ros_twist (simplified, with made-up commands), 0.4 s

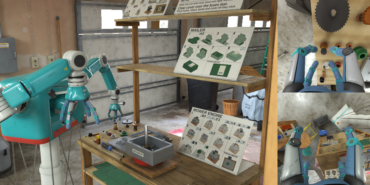R 388 -326 444, 0 1 -100, 0 100 1, 126, tips 0 -73 123, 72 0 123, 0 72 123, -72 0 123. L 67 731 98, 0 0 -100, 97 24 0, 47, tips 0 31 123, 30 0 123, 0 -30 123, -30 0 123. Base. Camera 906 -1187 751, -31 93 -21, 95 32 -2

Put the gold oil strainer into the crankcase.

right_twist: {linear: {x: 0.000, y: 0.000, z: 0.000}, angular: {x: 0.00, y: 0.00, z: 0.00}}
right_gripper: {position: 0.126}
right_thumb: {thumb_x: 0.000, thumb_y: 0.000, thumb_z: 0.000}
right_index: {index_x: 0.000, index_y: 0.000, index_z: 0.000}
right_middle: {middle_x: 0.000, middle_y: 0.000, middle_z: 0.000}
right_ring: {ring_x: 0.000, ring_y: 0.000, ring_z: 0.000}
left_twist: {linear: {x: -0.001, y: -0.001, z: -0.019}, angular: {x: -0.02, y: 0.00, z: 0.00}}
left_gripper: {position: 0.042}
left_thumb: {thumb_x: 0.000, thumb_y: -0.008, thumb_z: 0.001}
left_index: {index_x: -0.012, index_y: 0.000, index_z: 0.001}
left_middle: {middle_x: 0.000, middle_y: 0.015, middle_z: 0.000}
left_ring: {ring_x: 0.015, ring_y: 0.000, ring_z: 0.000}
cmd_vel: {linear: {x: 0.000, y: 0.000}, angular: {z: 0.000}}
